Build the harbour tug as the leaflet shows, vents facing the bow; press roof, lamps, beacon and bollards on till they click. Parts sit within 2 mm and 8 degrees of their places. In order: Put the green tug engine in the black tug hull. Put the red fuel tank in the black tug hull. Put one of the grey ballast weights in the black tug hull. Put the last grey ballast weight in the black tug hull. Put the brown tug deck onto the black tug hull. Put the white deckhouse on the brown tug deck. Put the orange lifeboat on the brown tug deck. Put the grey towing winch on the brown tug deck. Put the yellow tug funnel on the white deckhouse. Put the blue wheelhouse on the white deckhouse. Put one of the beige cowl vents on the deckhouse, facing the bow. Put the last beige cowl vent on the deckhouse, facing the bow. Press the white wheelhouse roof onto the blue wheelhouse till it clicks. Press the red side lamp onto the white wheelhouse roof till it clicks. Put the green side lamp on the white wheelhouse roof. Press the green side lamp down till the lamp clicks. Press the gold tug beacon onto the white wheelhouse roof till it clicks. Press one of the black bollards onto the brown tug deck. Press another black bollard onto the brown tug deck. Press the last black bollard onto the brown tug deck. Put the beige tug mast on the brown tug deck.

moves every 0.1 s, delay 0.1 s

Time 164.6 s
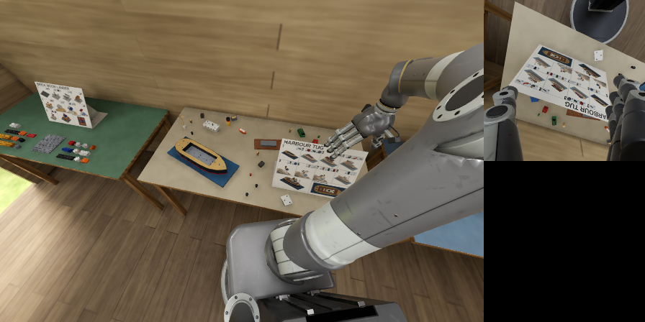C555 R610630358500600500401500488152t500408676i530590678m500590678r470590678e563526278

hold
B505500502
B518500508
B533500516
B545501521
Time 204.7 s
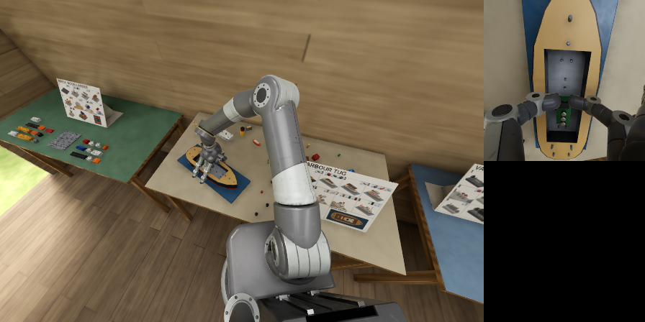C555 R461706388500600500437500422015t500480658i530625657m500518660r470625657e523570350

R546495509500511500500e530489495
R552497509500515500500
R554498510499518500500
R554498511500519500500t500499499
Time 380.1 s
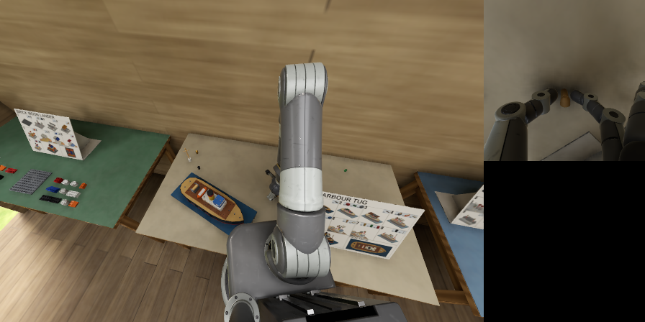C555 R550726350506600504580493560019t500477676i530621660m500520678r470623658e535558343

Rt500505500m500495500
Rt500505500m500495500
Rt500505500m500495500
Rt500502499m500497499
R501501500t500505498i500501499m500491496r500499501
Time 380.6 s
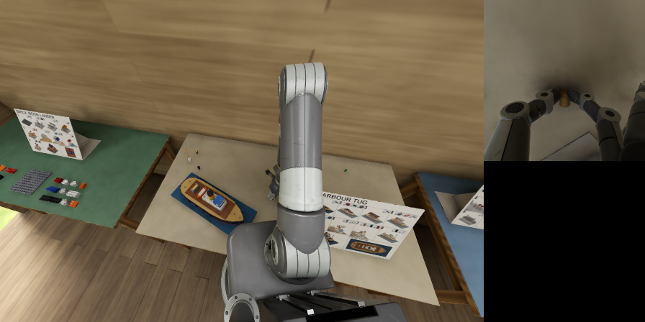C555 R550726350506600504580493560009t500482676i530621660m500515679r470623659e535558343

R501498500t500508496i500496503m500486493r500495504
R500495500t500509496i500493506m500486494r500491507
R500490500t500510496i500492506m500486494r500491507
R500487500t500508497i500494504m500488495r500492506
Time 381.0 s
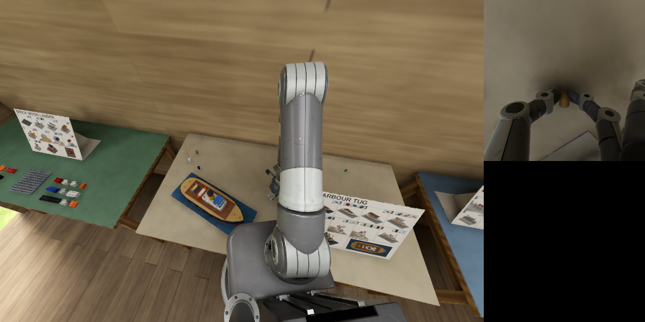C555 R550725350506600505580492560007t500483676i530616665m500514678r470618663e535558342

R500485500t500505498i500495503m500492497r500492505
R500485500t500504499i500496503m500494498r500493505
R500487500i500496502r500495503
R501489500i500498501r500496502
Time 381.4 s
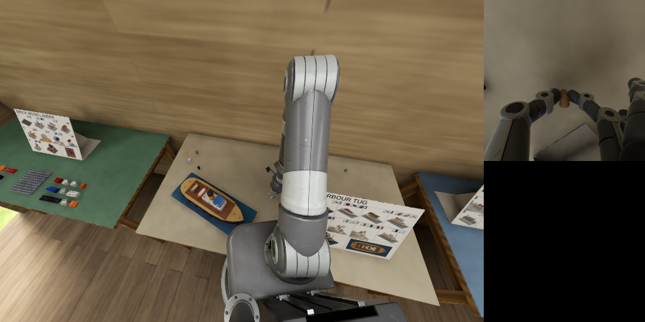C555 R550718350506600505580492560008t500483676i530609669m500514678r470608669e537551337

R500494500i500501499r500499500
R500498500t500505498i500499500r500499501
Rr500497501
hold
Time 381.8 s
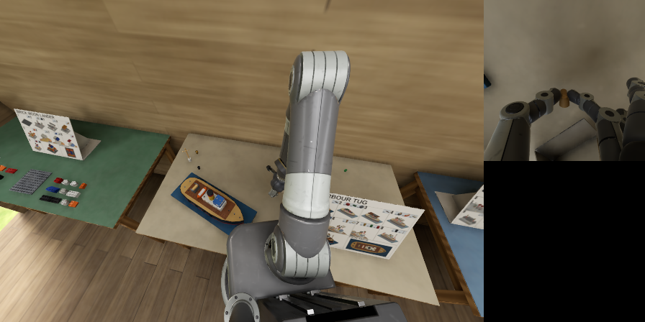C555 R551715350506600505580492560008t500482676i530607670m500514678r470606671e538549334

R499499500i500497502r500499500
R496495501r500501500
R491490503
R483484505
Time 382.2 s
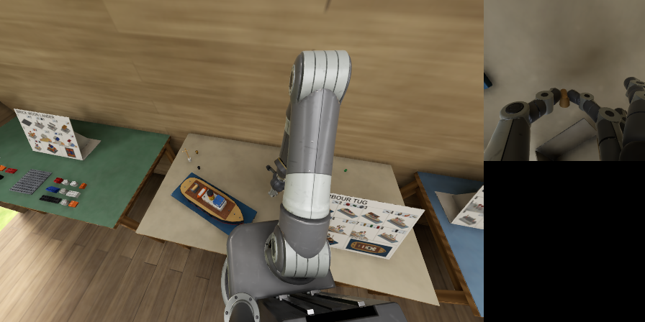C555 R550714350506600505580492560008t500483676i530604672m500514678r470603672e538548333

R474480508500499500500
R465477511500498500500t500505498m500492497
R459475513500497500500t500506498i500498500m500491497r500498500
R457474513500497500500t500507497i500497501m500489496r500497501e492486480
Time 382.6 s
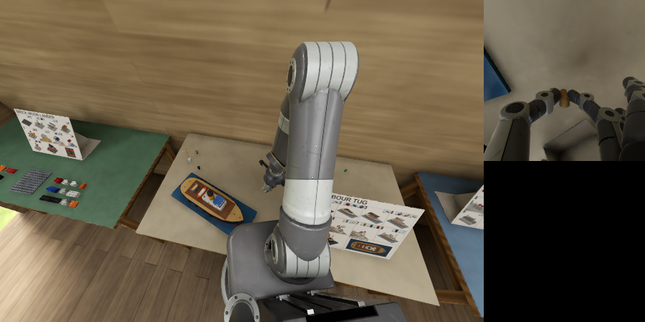C555 R539706354506600505579492561008t500483676i530603673m500514678r470603673e534541326

R456474513499497500500t500508497i500496502m500488495r500496502e494488482
R457475512499496501500t500509497i500495502m500487495r500495503
R455475509500496501500t500510496i500495502m500485494r500495503
R455474506500496501500r500496502
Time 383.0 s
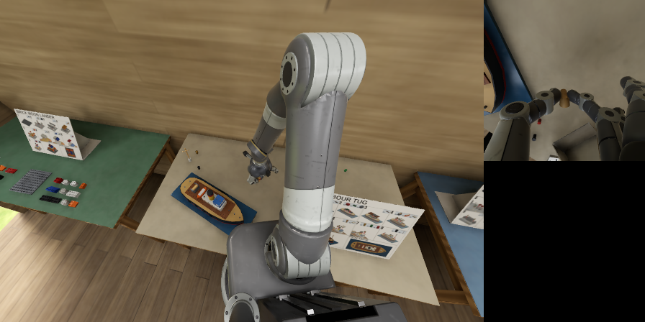C555 R520694359506600505576492565007t500483676i530598675m500514678r470599674e530536317

R455473502499495500500t500508497m500487495
R456473498499495500500t500509497m500485494
R456474495500496501500r500499500
R457474491500496501500
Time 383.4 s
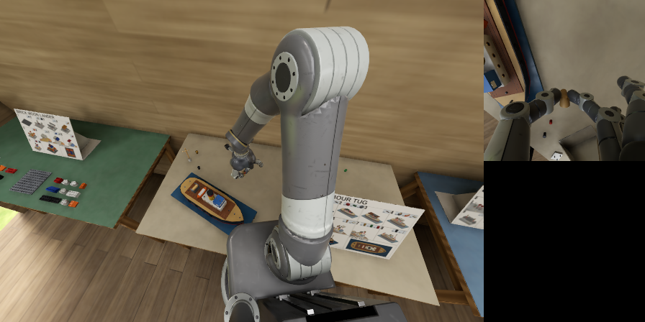C555 R500682360506600505571492570007t500483676i530595676m500514678r470595676e525532309

R458474487500495500500
R459474483499495500500
R459475480499495500500
R460479477500496501500
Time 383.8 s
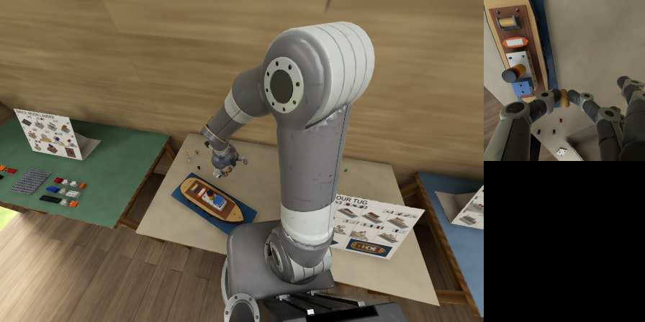C555 R481670355505600506567492574007t500483676i530595676m500514678r470594676e521529301

R459484476500496501500
R459499475499496500500
R462515477499496500500
R471532482499496500500t500508497i500499501m500488495e478514523
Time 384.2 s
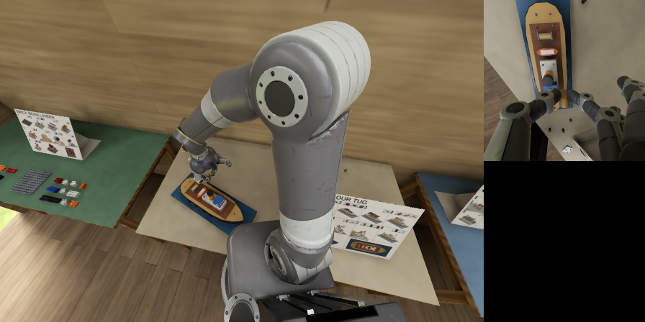C555 R463664344505600506562492578007t500483676i530595676m500514678r470594676e517528297

R480543487500497501500t500507497m500489496
R488548493500498501500t500508497m500488495
R494547496t500509496m500486494
R498539498m500485494
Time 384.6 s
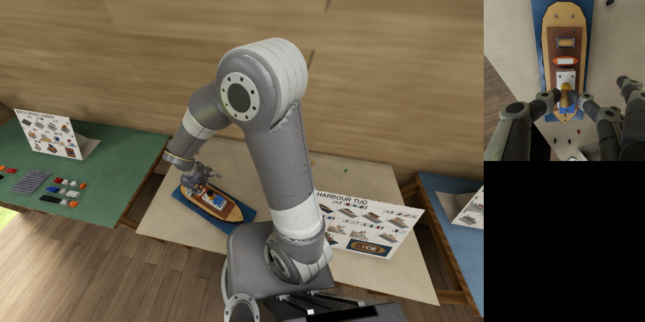C555 R453682338505600506558492581007t500483676i530594676m500514678r470594676e505536307

R500528499
R501514500
hold
Rt500508497m500488495
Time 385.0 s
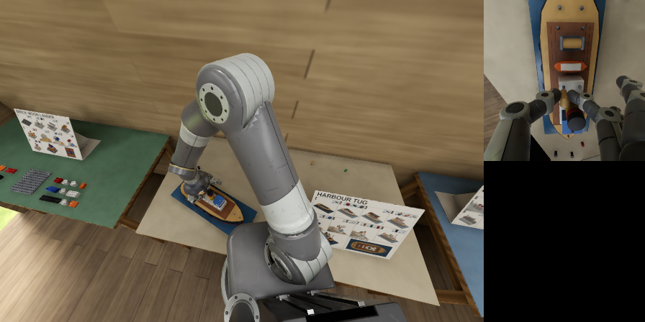C555 R452694337505600505558493581007t500483675i530594677m500514678r470594676e497542313

Rt500505498m500492497
R500500501t500504499i500503498m500493498r500503499
R500502501i500505497r500505498
R501504501i500506497r500506497
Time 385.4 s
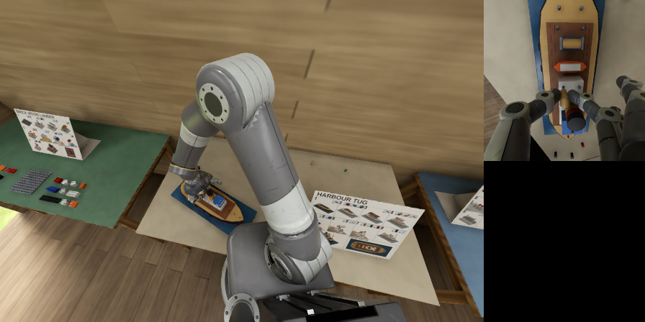C555 R452694337504600506558493581008t500483676i530594676m500514678r470595676e497542312

R501505501i500505498m500493497
R500506500
R500506500
R500506500i500501499r500502499
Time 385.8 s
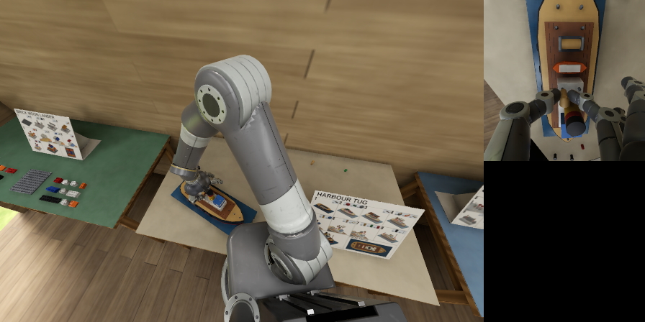C555 R452697338504600506558493581008t500482676i530601673m500514678r470601673e496543313

R500506500
R501506500
hold
hold
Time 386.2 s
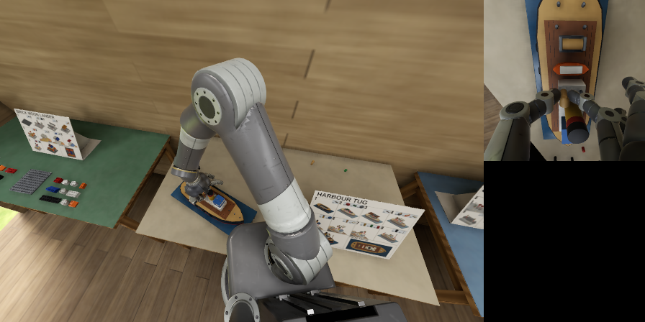C555 R452699338504600506558493581008t500482676i530602672m500514678r470602673e494545314

Rt500506498i500499501m500492497r500499500
Rt500505498m500493497
Rt500504499i500500501m500495498
Rt500501500i500500499m500498500r500501500
Rt500499500i500500499m500501500
Rt500498500m500502500
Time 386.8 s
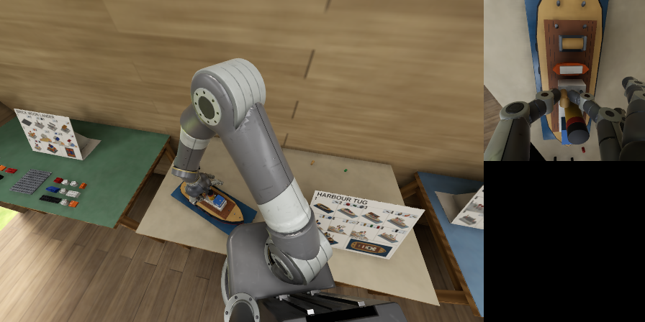C555 R452699338504600506558493581009t500482676i530602673m500515678r470601673e494545314

Rt500496500m500503500
Rt500495500m500504500
Rt500490500i500512494m500510500r500511493
R499498500t500492500i500516491r500516489
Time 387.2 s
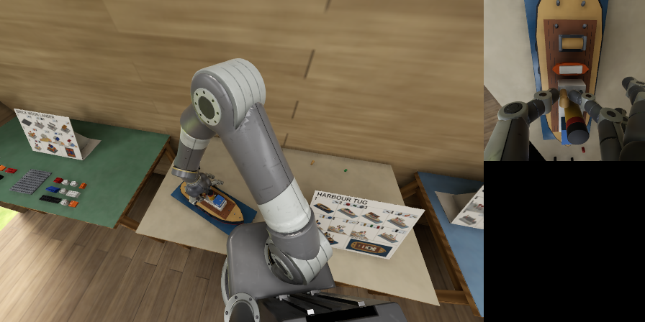C555 R453699338504600506558493581015t500479676i530601672m500518678r470602673e494545314

R499496500t500495500i500514491r500516489
R500491500i500512491r500512491
R501485500i500508493r500508494
R501473501i500506495r500505496
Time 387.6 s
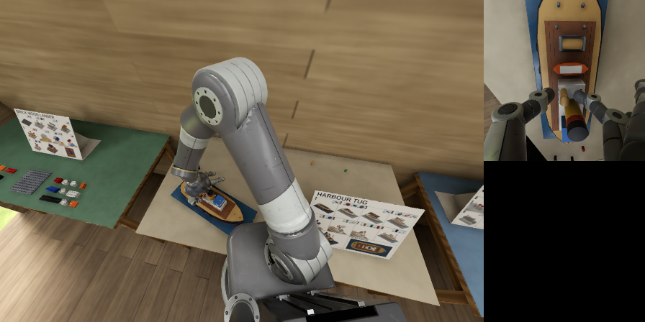C555 R452698338505600506558493581030t500472676i530618663m500526678r470619662e496543314

R503462502500501500500i500502498
R514458510500504500500i500505496r500501499
R527461519499508500500r500501499
R538474528499513500500i500503497e531487494
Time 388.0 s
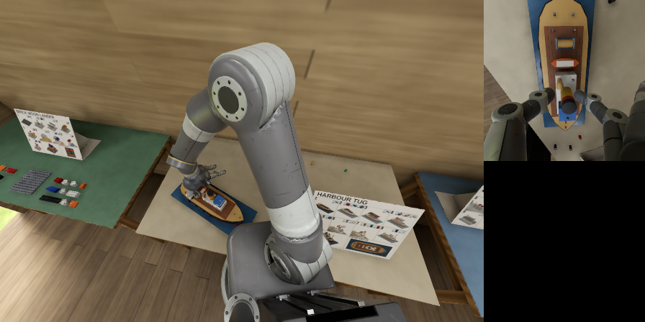C555 R455683340504600507560492580031t500472676i530622659m500526678r470624658e506535307

R543488533499518500500e524494501
R544498534499520499500e517499506
R543503532500521499500e512502509
R542506531500522499500
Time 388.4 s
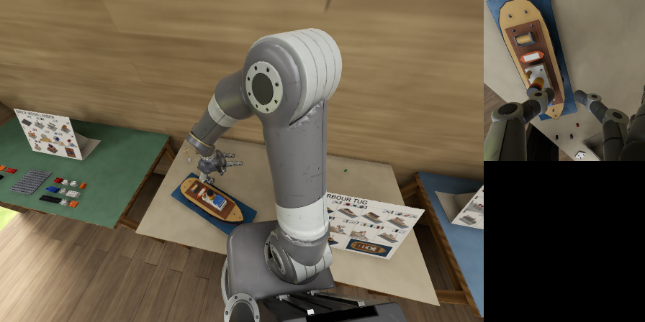C555 R473675353505600504578493563031t500472676i530625657m500526678r470625657e516532306

R541508531500523500500
R540510530501524500500
R540510528501524499500
R540510526500524499500
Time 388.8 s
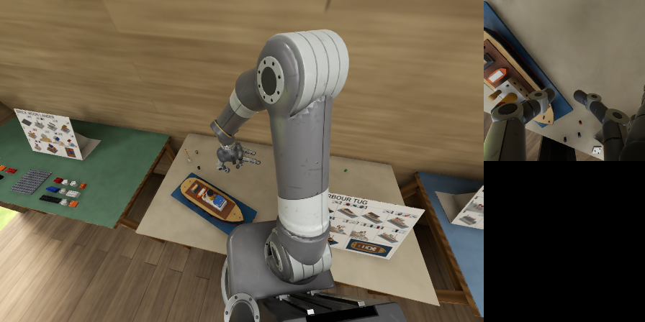C555 R491679366506600502595493531031t500472676i530625657m500526678r470625657e521534312

R540510525500525500500
R541510524501526500500
R541510522501526499500
R541510520500525499500
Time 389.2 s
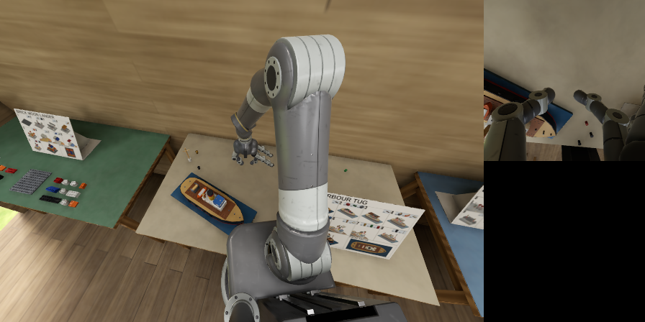C555 R509683378507600499600493493031t500472676i530625657m500526678r470625657e524538319

R542509520500525500500e514510516
R543510518501526500500e516510516
R544510516501526500500
R544510515500525499500
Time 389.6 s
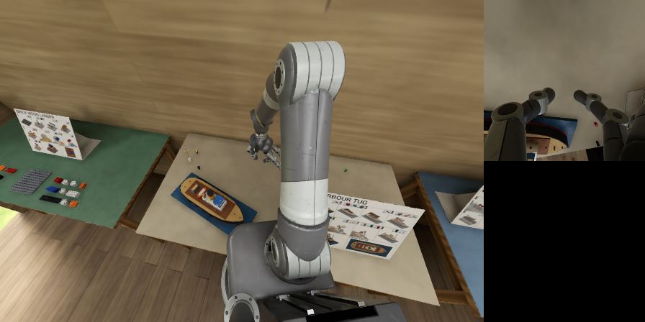C555 R527688386506600496589493455031t500472676i530625657m500526678r470625657e530542327

R544510514500525499500
R545510513501525500500
R546509512501525500500
R547510510500525500500
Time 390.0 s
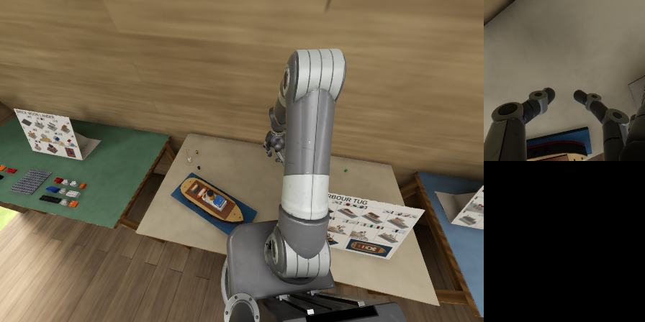C555 R547693393505600494565492424031t500472676i530625657m500526678r470625657e536548333

R548510509500524500500e521515512
R549511508500523499500e523515511
R551511507501523499500
R551511507501522500500
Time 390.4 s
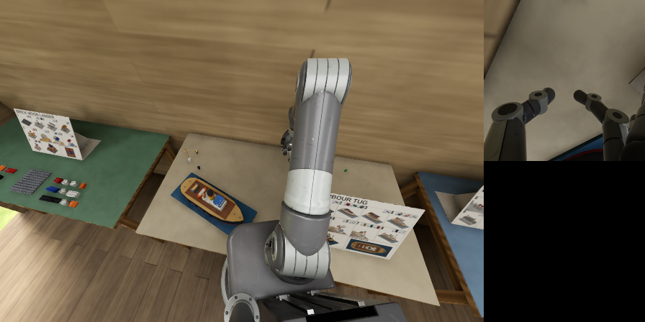C555 R568697397502600492532492406031t500472676i530625657m500526678r470625657e545555339

R552512507500520500500
R553514507500519500500
R554516508501517499500
R551517509501513499500
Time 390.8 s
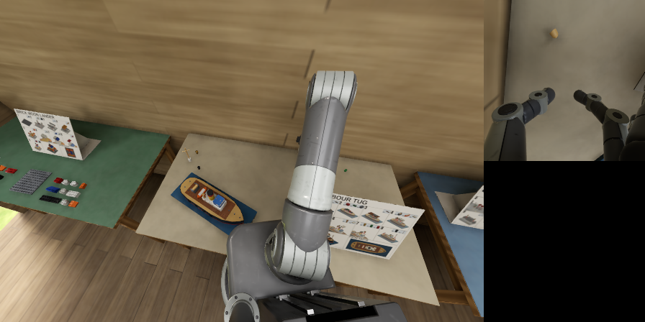C555 R591703400499600492500492400031t500472676i530625657m500526678r470625657e556565345

R546519509501508500500e529530508
R534519508e525527506
R521517507e515521505
R508509505e506511503
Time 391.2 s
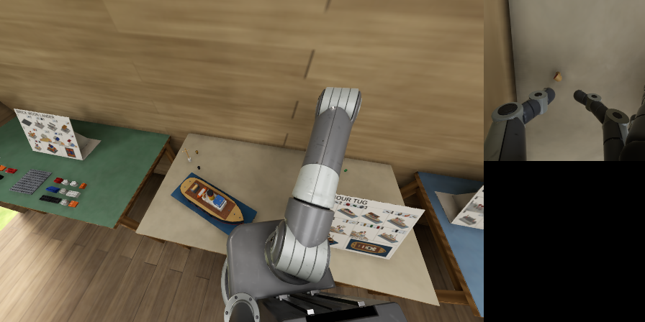C555 R611711404498600492486492401031t500472676i530625657m500526678r470625657e567578349

Re500501500
R499500500500500499500
hold
R500500500
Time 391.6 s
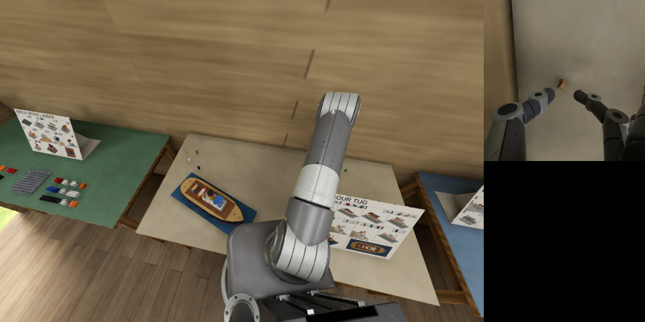C555 R613713405499600492487492401031t500472676i530625657m500526678r470625657e568581350

R500501500
R501506500501501500500
R501512500501502500500
R500515500
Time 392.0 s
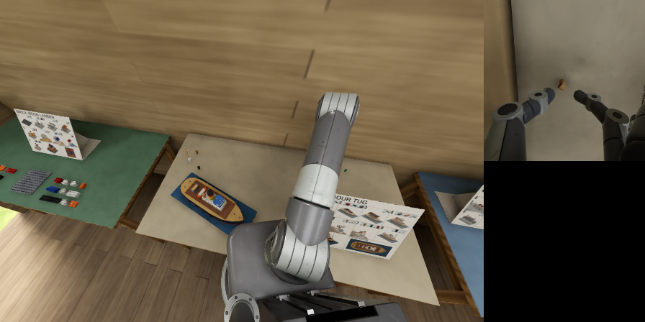C555 R614714405499600493486493401031t500472676i530625657m500526678r470625657e568582350

R500514500500501500500
R500513500
R500513500
R500512500
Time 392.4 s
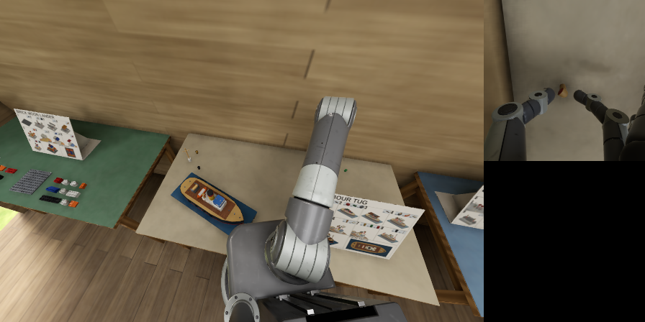C555 R614721405499600493484493402031t500472676i530625657m500526678r470625657e569586352

R500510500
R499507500
R500504500
hold
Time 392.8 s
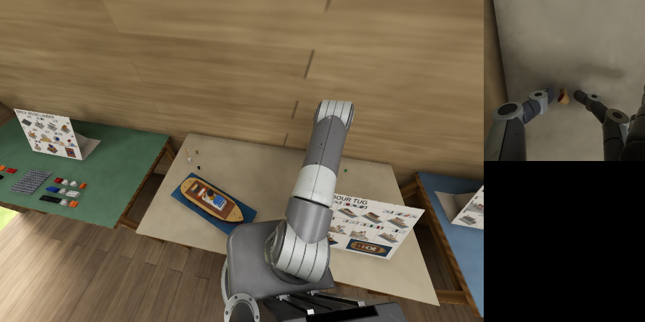C555 R614725405499600493484493402031t500472676i530625657m500526678r470625657e570589353

R500501500t500499500
R500501500500501500500
hold
hold
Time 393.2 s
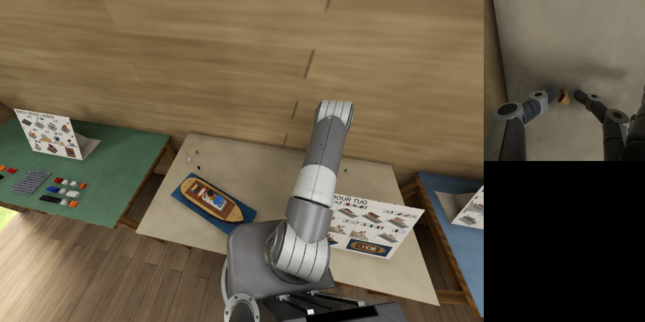C555 R614725405499600493484493402030t500473676i530625657m500526678r470625657e570589353

Rt500504500m500495500
Rt500505500
Rm500495500
Rt500505500m500494500
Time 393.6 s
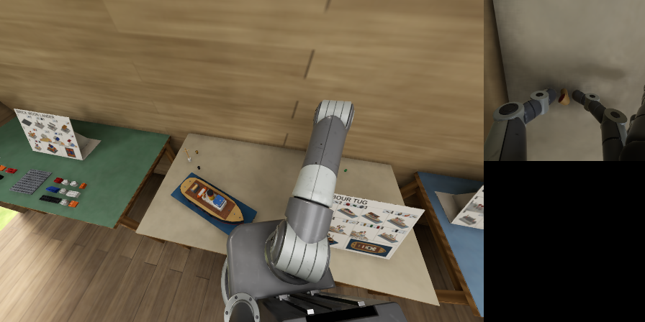C555 R614725405499600493483493402024t500475676i530625657m500522678r470625657e570589353

Rt500505500m500495500
Rt500505500m500495500
Rt500505500m500494500
Rt500505500m500494500
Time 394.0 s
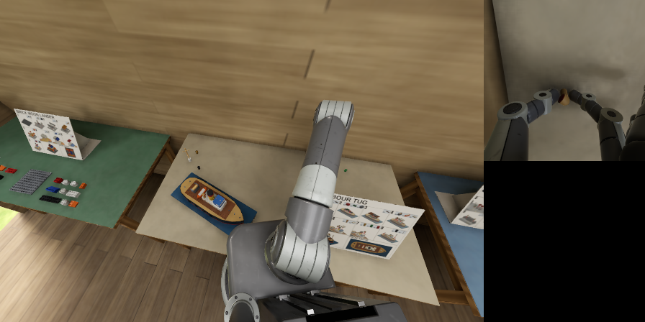C555 R614726405499600493483493402013t500480676i530625657m500517678r470625657e570589353

Rt500505500m500494500
Rt500502499i500499501m500496498r500499501
R500498500t500505497i500494505m500490495r500495505
R500495500t500509496i500493506m500485493r500493506
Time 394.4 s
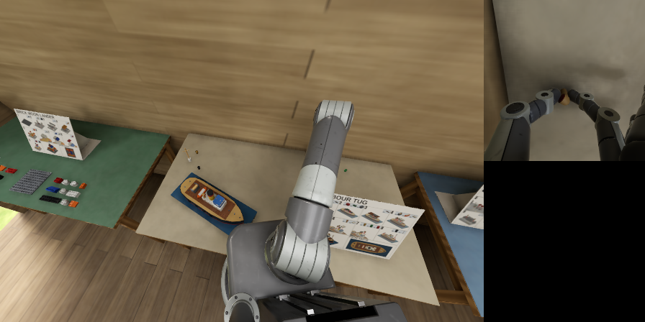C555 R614725405499600493483493402009t500482676i530625657m500515679r470624657e570589353

R500490500i500493506r500493506
R499486500i500492506r500492506
R500485500i500492506r500492506e499489496
R500485500i500492506m500485494r500492506e501489495
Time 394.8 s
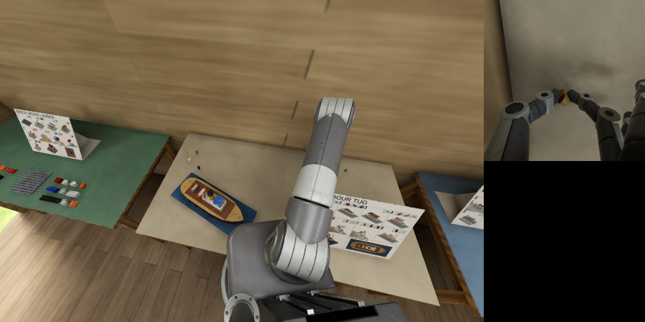C555 R613721405499600493484493402007t500483675i530615665m500514678r470615665e569586352

R500486500i500492505r500492505
R500489500i500492505r500492505
R500493500i500492505
Ri500492504r500494503
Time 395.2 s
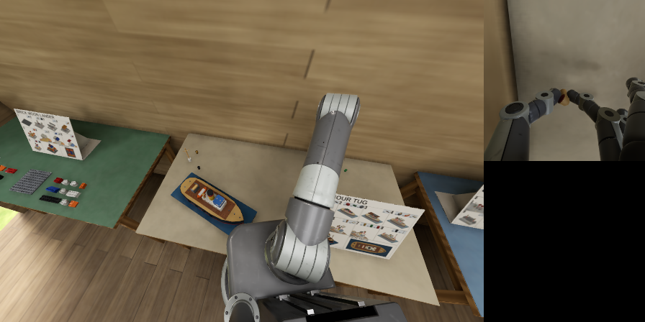C555 R614715405499600493483493402007t500483675i530606671m500514678r470606671e569582350

hold
Ri500496502r500495502
R499499500i500495502r500495502
R496494497
R492488493500499500500r500496502
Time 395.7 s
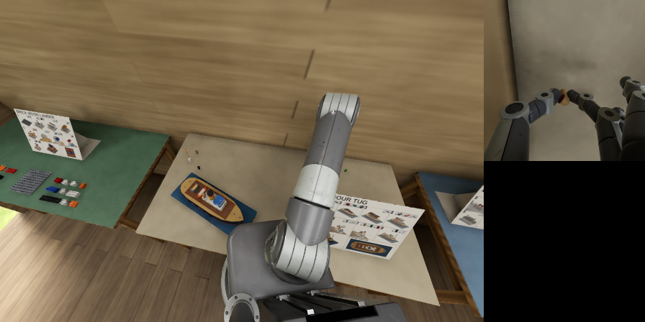C555 R614715405499600493483493402007t500483675i530598675m500514678r470599674e569582350

R484484490500495500500
R477483487500490500500
R471484486500485500500
R468486486499480500500
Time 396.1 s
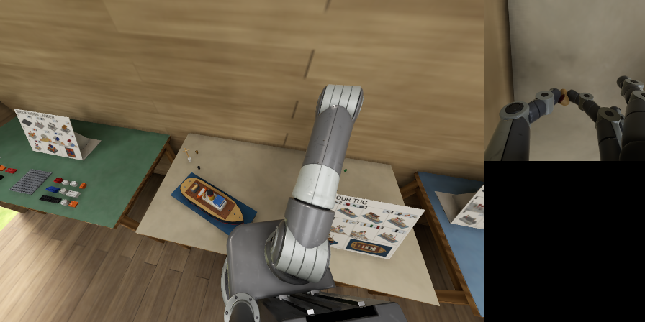C555 R607709401499600493491493401007t500483675i530595676m500514678r470595676e565573347

R468488486499476500500
R468490487499475500500
R470491487499475500500e491480487
R470492488500474501500
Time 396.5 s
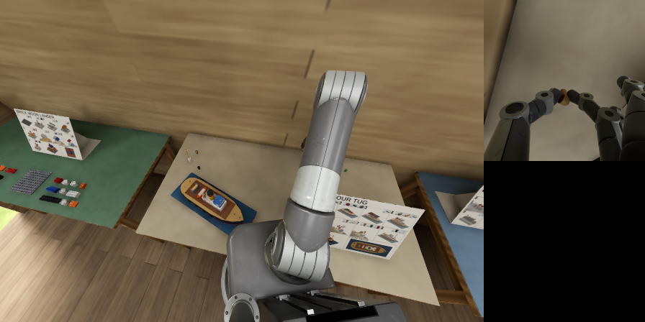C555 R593703395502600493526493404007t500483675i530595676m500514678r470595676e558561342

R472493489500474501500
R472493489499474500500
R472494489499473500500
R473494490499473500500
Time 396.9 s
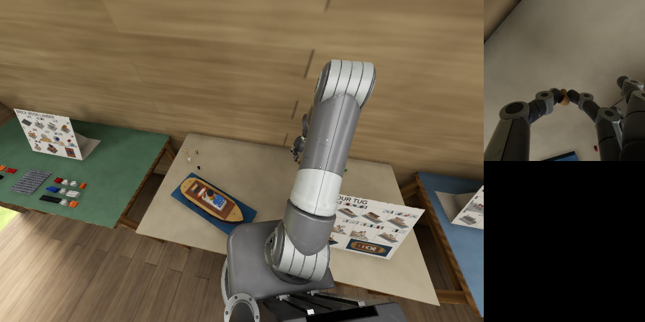C555 R580700390504600495562493422007t500483675i530595676m500514678r470595676e554554336

R475495490499473500500
R474495490500473501500
R474495490500473501500
R475495490500472500500
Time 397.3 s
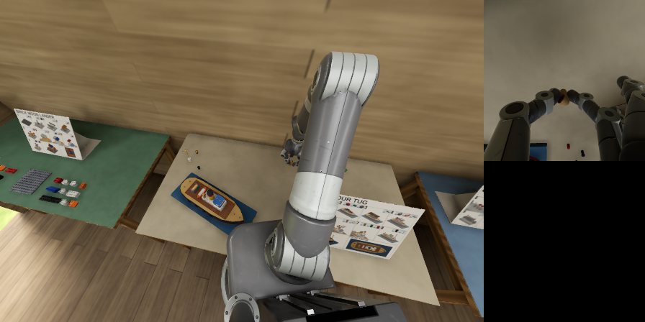C555 R569698385506600497589493454007t500483675i530595676m500514678r470595676e550548332

R476496490499472500500e498491491
R476496490499472501500
R477496491500472501500
R476496491500472500500
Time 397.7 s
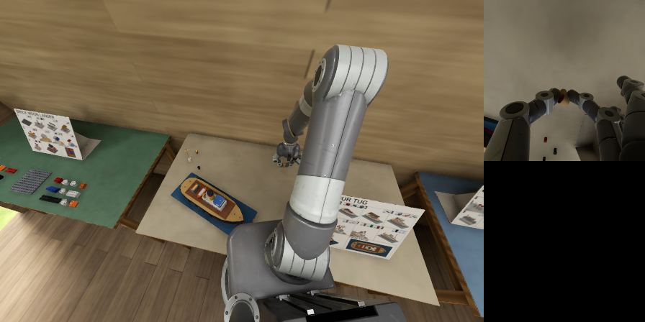C555 R558696381507600499600493496007t500483675i530595676m500514678r470595676e549544328

R475497491500472500500
R476497491500472500500
R477496491500472501500
R477496491500472501500
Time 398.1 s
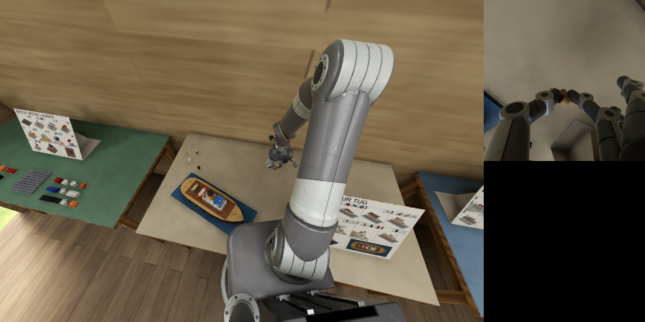C555 R547694377507600503592493539007t500483675i530595676m500514678r470595676e547541324

R477497491500472500500
R476497491499472500500e501496495
R477497491499472500500e503497495
R478497491500471501500e502497495
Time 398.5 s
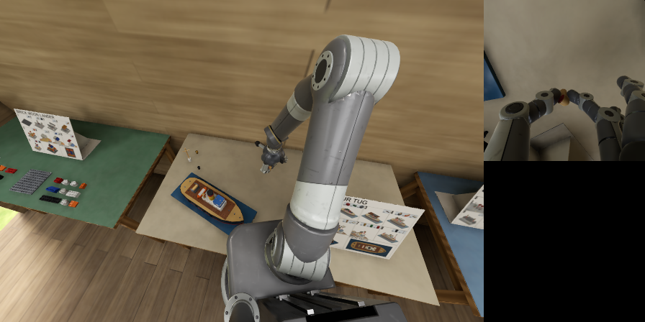C555 R537693373505600505566493575007t500483675i530595676m500514678r470595676e546539321

R477497491500472501500e501497495
R476497491500472500500e501498497
R476497491500472500500
R477497492500472501500
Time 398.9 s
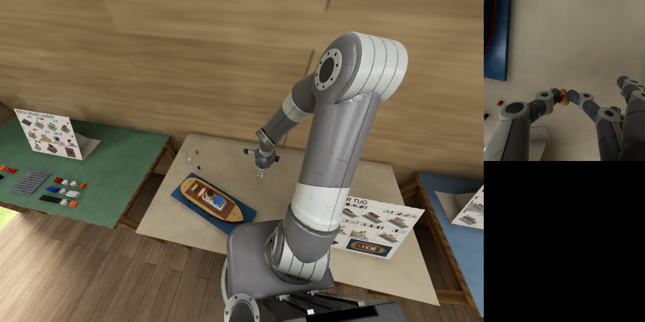C555 R526691369502600507528493596007t500483675i530595676m500514678r470595676e546537319

R477498491500472501500
R476498491500472500500
R475497491500472500500
R475497491499472500500
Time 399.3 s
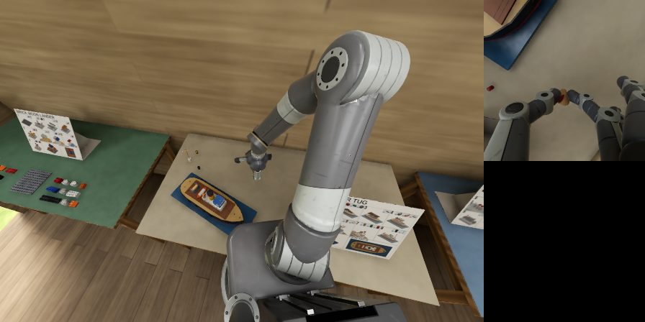C555 R515690365499600507484492598007t500483675i530595676m500514678r470595676e546537318

R475498491499473500500
R475498491500473501500
R474498490500472501500
R473498490500473500500
